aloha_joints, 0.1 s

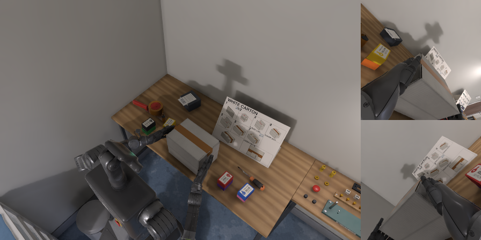R joints -4 22 -28 112 20 -1 84, 424 -28 952, 33 94 4, 94 -34 10, 29, tips 56 104 74, 27 144 97, 4 153 102, -18 145 98, -40 124 84. L joints -12 40 -8 120 72 -14 58, 423 172 971, 35 -94 -4, -93 -35 10, 29, tips 56 -104 74, 27 -144 97, 4 -153 102, -18 -144 98, -39 -121 88. Torso joints 328. Base. Camera -134 -522 2273, 42 45 -78, 70 -71 -3
[-0.213, 0.695, -0.135, 2.098, 1.249, -0.243, 1.007, 0.31, 0.056, -0.104, 0.074, 0.027, -0.144, 0.097, 0.004, -0.153, 0.102, -0.018, -0.144, 0.098, -0.039, -0.121, 0.088, -0.064, 0.389, -0.491, 1.961, 0.352, -0.026, 1.462, 0.31, 0.056, 0.104, 0.074, 0.027, 0.144, 0.097, 0.004, 0.153, 0.102, -0.018, 0.145, 0.098, -0.040, 0.124, 0.084, 0.328, 0.000, 0.000, 0.000]

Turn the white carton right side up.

[-0.211, 0.700, -0.139, 2.093, 1.260, -0.237, 0.999, 0.31, 0.056, -0.104, 0.075, 0.027, -0.144, 0.097, 0.004, -0.153, 0.102, -0.018, -0.144, 0.098, -0.040, -0.123, 0.085, -0.062, 0.389, -0.492, 1.957, 0.352, -0.023, 1.462, 0.31, 0.056, 0.104, 0.074, 0.027, 0.143, 0.098, 0.004, 0.153, 0.102, -0.017, 0.145, 0.098, -0.040, 0.124, 0.084, 0.328, 0.000, 0.000, 0.000]
